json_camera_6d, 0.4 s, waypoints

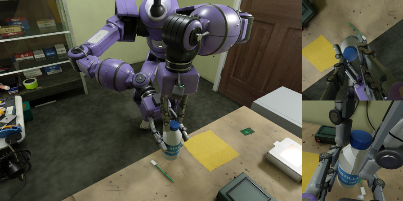R 67 131 573, 40 79 -46, -90 25 -35, 58. L 64 52 538, -1 81 59, -99 6 -10, 29. Camera 549, 1 -81 -59
{"right": {"position": [0.067, 0.131, 0.573], "rotation": [0.167, -0.552, -0.817, -0.901, 0.251, -0.354], "gripper": 0.058}, "left": {"position": [0.064, 0.052, 0.538], "rotation": [0.117, 0.582, -0.804, -0.993, 0.060, -0.101], "gripper": 0.029}}

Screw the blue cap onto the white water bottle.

{"right": {"position": [0.067, 0.130, 0.574], "rotation": [0.175, -0.555, -0.814, -0.890, 0.264, -0.371], "gripper": 0.048}, "left": {"position": [0.066, 0.053, 0.539], "rotation": [0.091, 0.584, -0.807, -0.996, 0.044, -0.080], "gripper": 0.054}}
